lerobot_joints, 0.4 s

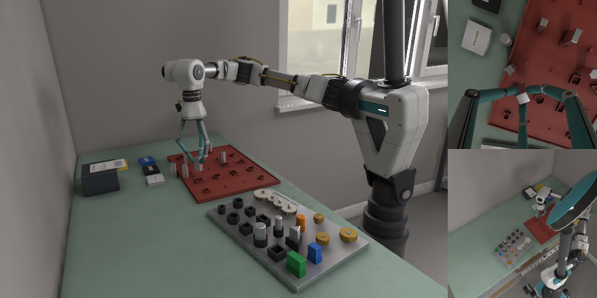R joints 121 48 -101 85 -78 94 41, 614 -235 921, 0 0 -100, -100 9 0, 19, tips 0 -14 199, 13 7 199, -16 10 200. Torso joints 206. Base. Camera 806 703 1301, -28 -90 -34, -95 31 -5
{"j1.pos": 120.6, "j2.pos": 48.1, "j3.pos": -101.4, "j4.pos": 84.8, "j5.pos": -77.6, "j6.pos": 94.3, "j7.pos": 41.2, "grip.pos": 11, "thumb_x.pos": 0.0, "thumb_y.pos": -14.0, "thumb_z.pos": 199.3, "index_x.pos": 12.6, "index_y.pos": 7.0, "index_z.pos": 198.9, "middle_x.pos": -15.9, "middle_y.pos": 9.9, "middle_z.pos": 199.6, "t1.pos": 206.4, "forward.pos": 0.0, "left.pos": 0.0, "turn_left.pos": 0.0}

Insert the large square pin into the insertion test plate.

{"j1.pos": 124.5, "j2.pos": 37.3, "j3.pos": -100.4, "j4.pos": 84.1, "j5.pos": -71.9, "j6.pos": 95.6, "j7.pos": 58.4, "grip.pos": 2, "thumb_x.pos": 0.0, "thumb_y.pos": -8.4, "thumb_z.pos": 197.5, "index_x.pos": 5.7, "index_y.pos": 5.9, "index_z.pos": 196.9, "middle_x.pos": -8.5, "middle_y.pos": 3.5, "middle_z.pos": 196.8, "t1.pos": 206.0, "forward.pos": 0.0, "left.pos": 0.0, "turn_left.pos": 0.0}
